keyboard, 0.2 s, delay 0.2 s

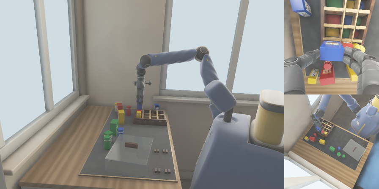R 7 517 1505, 0 100 0, -4 0 -100, 65, tips 0 -44 176, 15 44 178, -15 44 178. Base. Camera 672, 1 30 95, 100 -4 0

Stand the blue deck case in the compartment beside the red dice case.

> a1 f16 s1 x14
